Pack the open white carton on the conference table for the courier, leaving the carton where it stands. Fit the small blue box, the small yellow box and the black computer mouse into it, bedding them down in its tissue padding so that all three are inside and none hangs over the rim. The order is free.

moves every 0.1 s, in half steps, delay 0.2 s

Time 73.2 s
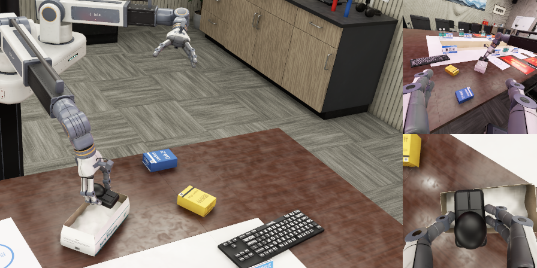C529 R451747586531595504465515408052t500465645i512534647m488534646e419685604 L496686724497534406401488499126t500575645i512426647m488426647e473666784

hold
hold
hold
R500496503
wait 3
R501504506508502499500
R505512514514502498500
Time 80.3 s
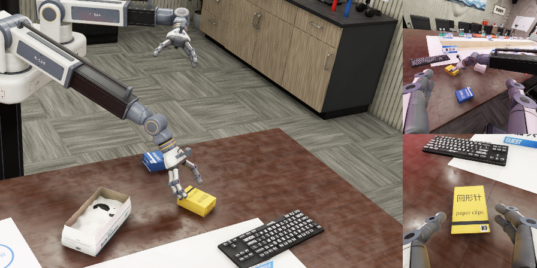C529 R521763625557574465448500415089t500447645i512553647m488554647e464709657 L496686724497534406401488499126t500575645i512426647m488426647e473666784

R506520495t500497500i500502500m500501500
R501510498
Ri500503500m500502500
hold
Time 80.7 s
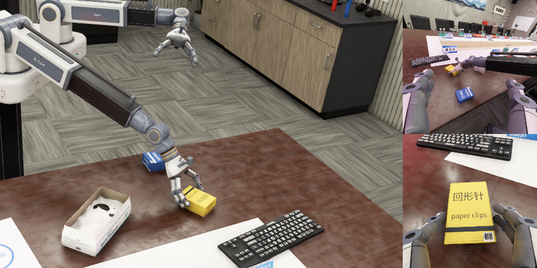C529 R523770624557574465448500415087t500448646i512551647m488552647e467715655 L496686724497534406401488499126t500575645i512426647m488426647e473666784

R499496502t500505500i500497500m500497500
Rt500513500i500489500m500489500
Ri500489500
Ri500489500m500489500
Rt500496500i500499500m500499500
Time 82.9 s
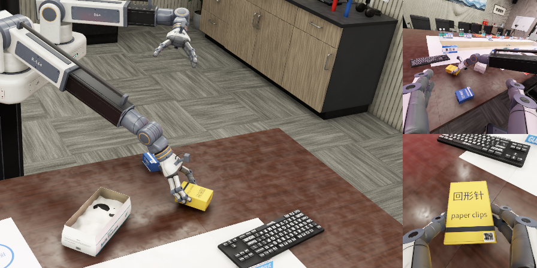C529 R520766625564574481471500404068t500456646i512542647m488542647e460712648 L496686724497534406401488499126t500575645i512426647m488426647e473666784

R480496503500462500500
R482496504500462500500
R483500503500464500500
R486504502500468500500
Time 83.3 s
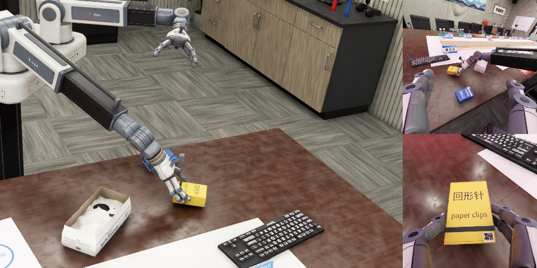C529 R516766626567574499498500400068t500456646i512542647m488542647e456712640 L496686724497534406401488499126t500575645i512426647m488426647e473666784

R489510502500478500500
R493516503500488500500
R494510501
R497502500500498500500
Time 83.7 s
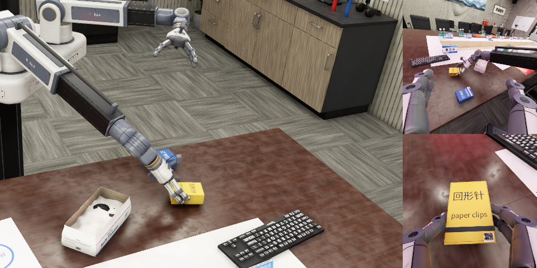C529 R514768627565574514521500402068t500456646i512542647m488542647e455714633 L496686724497534406401488499126t500575645i512426647m488426647e473666784

hold
hold
Rt500516498i500487499m500487499
Rt500505500i500496500m500496500
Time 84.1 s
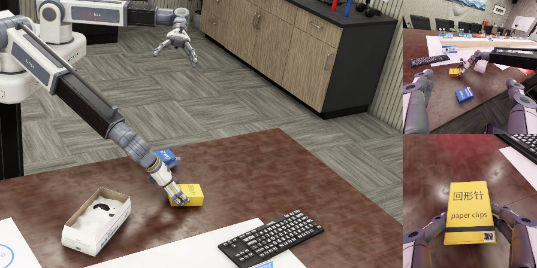C529 R513769627565574516523500403068t500456646i512542647m488542647e455715632 L496686724497534406401488499126t500575645i512426647m488426647e473666784

Rt500499500i500501500m500501500
Rt500498500i500502500m500502500
Rt500497500i500503500m500503500
Rt500497500i500504500m500504500
Rt500493500i500507500m500507500
Rt500495500
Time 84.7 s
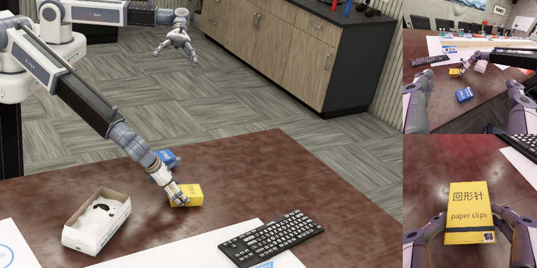C529 R513769627565574516523500403075t500453646i512545647m488545647e455715632 L496686724497534406401488499126t500575645i512426647m488426647e473666784

hold
hold
R497494500
R497474500
R499448502t500497500i500503500m500503500
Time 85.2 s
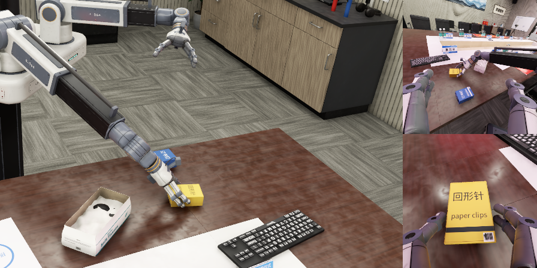C529 R513769627565574516523500403086t500448646i512551647m488551647e455715632 L496686724497534406401488499126t500575645i512426647m488426647e473666784

R500430503492492504500t500488500i500512500m500512500
R500428507481482509500t500480499i500516500m500516500
R500448510468468517500t500482500i500518500m500518500
R502474514458458524500t500490499
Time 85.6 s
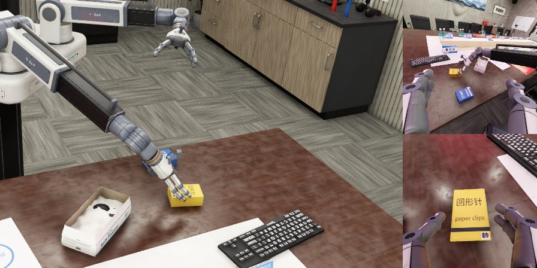C529 R513761627564576516525498403095t500443646i512555647m488555647e455707632 L496686724497534406401488499126t500575645i512426647m488426647e473666784

R506488516454454526500m500505499
R504492518452452525500t500499500
R502492518451452527500t500499500
R502494518453452528500
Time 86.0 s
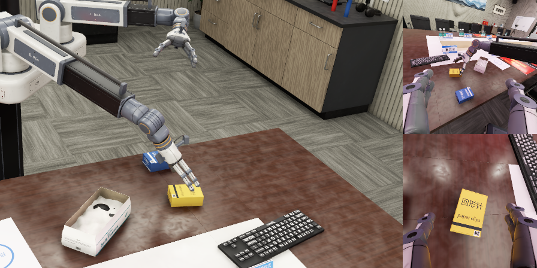C529 R513754630548588508553479418126t500427645i512573647m488573647e464695638 L496686724497534406401488499126t500575645i512426647m488426647e473666784

R503494520453452528500
R503496520453454528500
R502496521453454528500
R502496521452454529500
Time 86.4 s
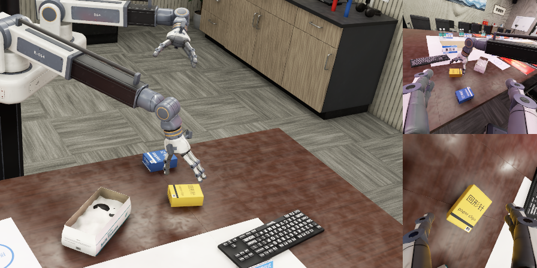C529 R514754633530595490583469453126t500426645i512573647m488573646e473691650 L496686724497534406401488499126t500575645i512426647m488426647e473666784

R500496520452456529500
R500496520452458529500
R502496518456462527500
R501496516462468522500
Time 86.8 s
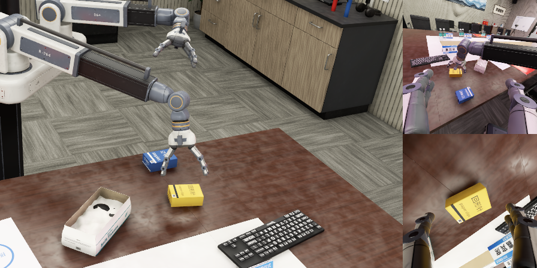C529 R514753637517592464598479494126t500426645i512573647m488573646e480693667 L496686724497534406401488499126t500575645i512426647m488426647e473666784

R500498510475480514500
R498498506485490507500
R498498503493496503500
R497498500497498500500
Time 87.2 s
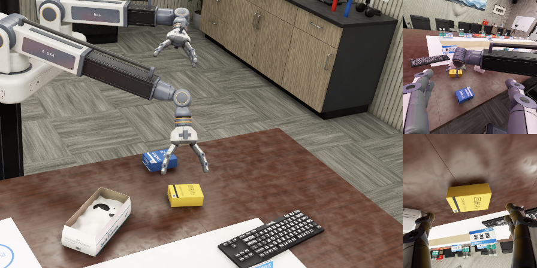C529 R515753639514582444598498521126t500426645i512573647m488573646e482698679 L496686724497534406401488499126t500575645i512426647m488426647e473666784

hold
hold
R499496502500500500500
hold
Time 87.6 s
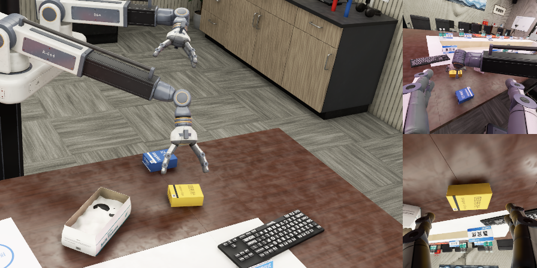C529 R515753639514580442597500523126t500426645i512573647m488573646e482699681 L496686724497534406401488499126t500575645i512426647m488426647e473666784

hold
hold
R498514499
R498534496500498500500t500503500i500497499m500498500
R497546493t500506502i500497501m500495502
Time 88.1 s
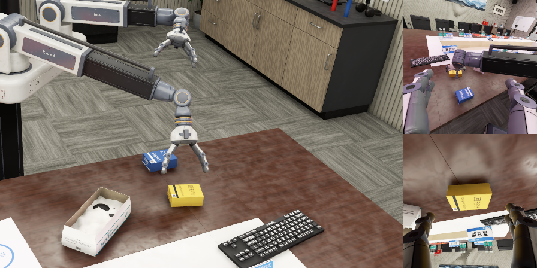C529 R515753640514580442597500523126t500426645i512573647m488573646e482699681 L496686724497534406401488499126t500575645i512426647m488426647e473666784

R501546491t500502500i500498499m500498500
R502548487
R503544485
R499534487i500501500m500501500
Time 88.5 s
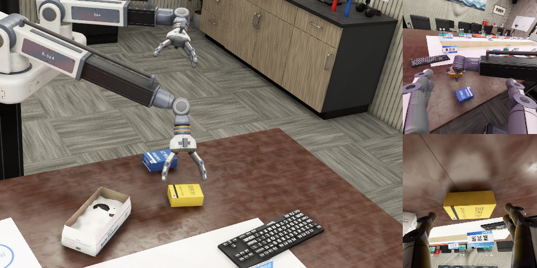C529 R515762638514580442597500524123t500430646i512570647m488569647e482706679 L496686724497534406401488499126t500575645i512426647m488426647e473666784

R499522492
R500510497
hold
hold
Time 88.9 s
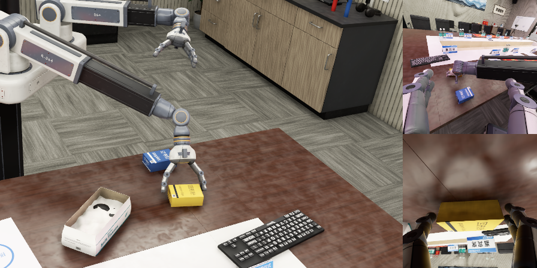C529 R515770636514580442597500524125t500429646i512571647m488571647e483713677 L496686724497534406401488499126t500575645i512426647m488426647e473666784

R497498500t500509500i500492500m500492500
Rt500512500i500488500m500488500
Rt500511500i500489500m500489500
Rt500507500i500496500m500496500
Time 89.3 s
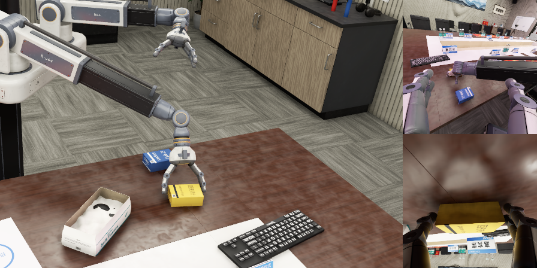C529 R515771635514580442597500524115t500434646i512566647m488566647e483714677 L496686724497534406401488499126t500575645i512426647m488426647e473666784

Rt500500502i500499501m500498501
Rt500508503i500492502m500492502
Rt500517503i500485502m500485502
Rt500519502i500484502m500484502
Rt500520501i500483501m500482501
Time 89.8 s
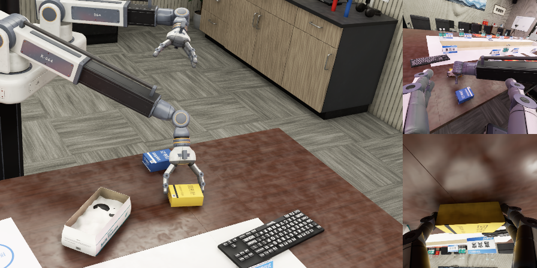C529 R515771635514580442597500524107t500437647i512561647m488561647e483714677 L496686724497534406401488499126t500575645i512426647m488426647e473666784

Rt500520501i500482501
hold
Ri500483501
hold
R499482502
R499460502
R495428496501502498500
R490398490505506496500
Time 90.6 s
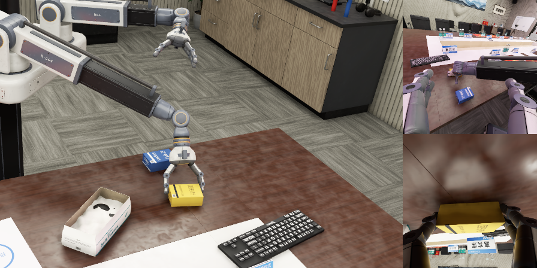C529 R515770635514580442597500524103t500439646i512560647m488560647e483713677 L496686724497534406401488499126t500575645i512426647m488426647e473666784

R473384476515516489500
R454390454530530479500
R438408438539542474500
R431430431541546470500
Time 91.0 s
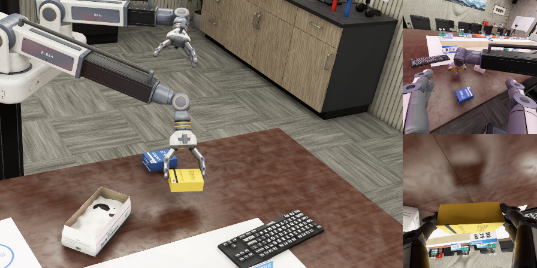C529 R513751633514583445598495518103t500439646i512560647m488560647e480696673 L496686725497534406401488499126t500575645i512426647m488426647e473666784

R430448430541548468500
R430460433540550465500
R432466434539552466500
R432472434537550465500
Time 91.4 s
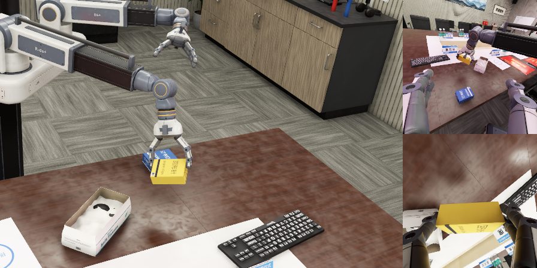C529 R500736620519592466595473481103t500439646i512560647m488560647e466678652 L496686724497534406401488499126t500575645i512426647m488426647e473666784

R432478434536550464500
R431484435534552463500
R430490437533552465500
R431496438533552465500
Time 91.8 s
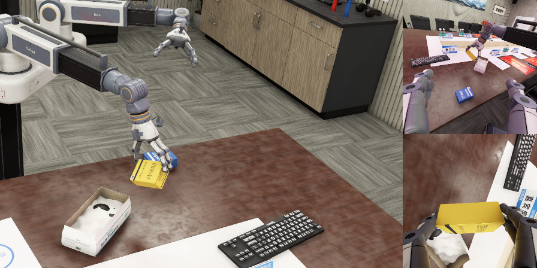C529 R486731606534592483570463439103t500439646i512560647m488560647e445673632 L496686724497534406401488499126t500575645i512426647m488426647e473666784

R433502439532552462500
R433508439531552461500
R432514441530552462500
R433518442528552461500
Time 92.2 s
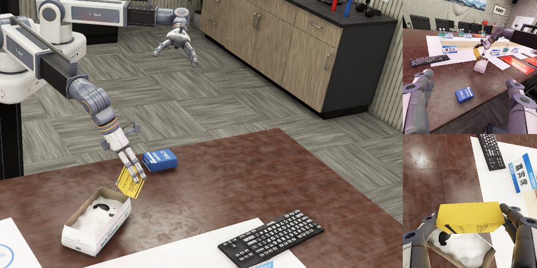C529 R472730592553584488530468410103t500439646i512560647m488560647e424677619 L496686724497534406401488499126t500575645i512426647m488426647e473666784

R438520446525550461500
R445522450523544465500
R456518461517534473500
R472512477510520483500
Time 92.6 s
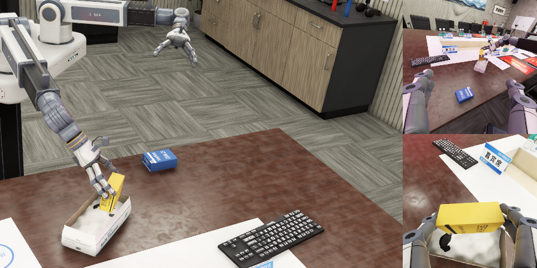C529 R459734579570569481486487402103t500439646i512560647m488560647e404687613 L496686724497534406401488499126t500575645i512426647m488426647e473666784

R485504489506510492500
R494500498
R497498500500502500500
hold
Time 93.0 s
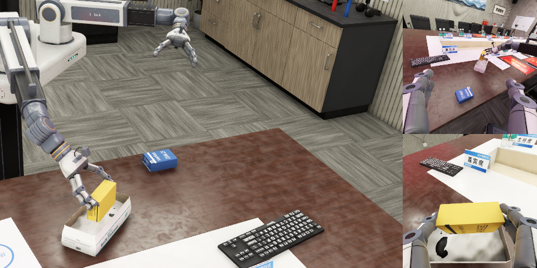C529 R452737573575561474468500405103t500439646i512560647m488560647e396694611 L496686724497534406401488499126t500575645i512426647m488426647e473666784

hold
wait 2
R500496503
hold
R500496503
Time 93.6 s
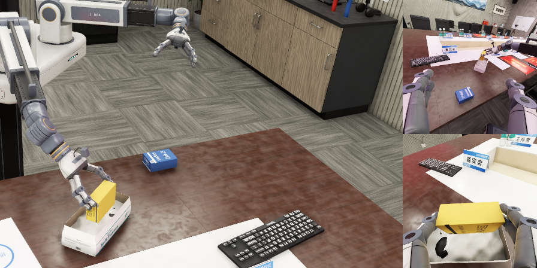C529 R452737573575561474467500406103t500439646i512560647m488560647e396694611 L496686724497534406401488499126t500575645i512426647m488426647e473666784

hold
hold
hold
R496514495
R495534489499502502500
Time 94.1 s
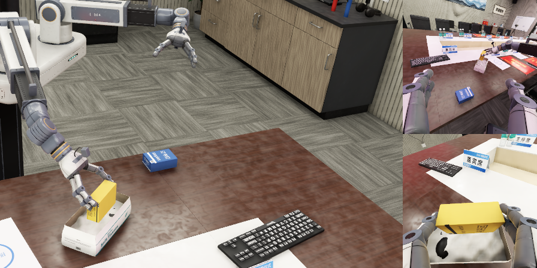C529 R452737573575561474467500406103t500439646i512560647m488560647e396694611 L496686724497534406401488499126t500575645i512426647m488426647e473666784

R497552490
R498560499
R499560502
R499552502
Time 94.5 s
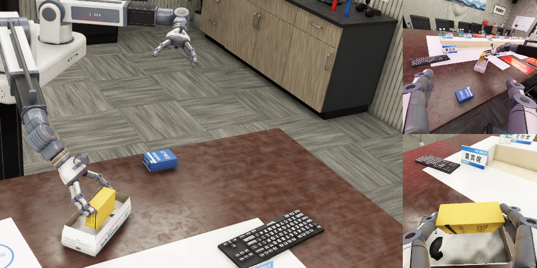C529 R452744571574561473466499406103t500439646i512560647m488560647e396700610 L496686724497534406401488499126t500575645i512426647m488426647e473666784

R505538504
R509524504
R512518504
R510514503
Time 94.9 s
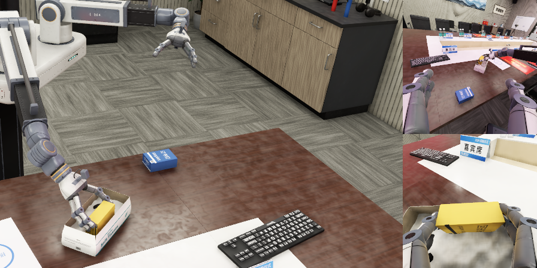C529 R452756571574561473466499406103t500439646i512560647m488560647e397710609 L496686724497534406401488499126t500575645i512426647m488426647e473666784

R505506504
R500500503
hold
hold
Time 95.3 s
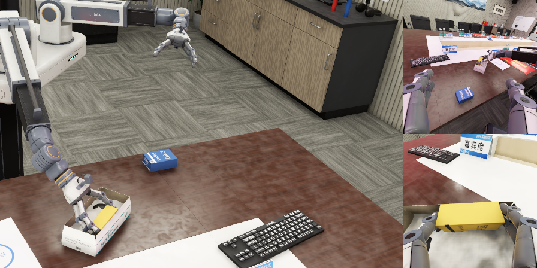C529 R455759572574561473466499406103t500439646i512560647m488560647e399713610 L496686724497534406401488499126t500575645i512426647m488426647e473666784

Rt500514501i500487501m500487501
Rt500505501i500496501m500495501
Rt500499500i500501500m500501500
Rt500498500i500502500m500502500
Rt500497500i500503500m500503500
Rt500497500i500503500m500503500
Rt500495500i500505500m500505500
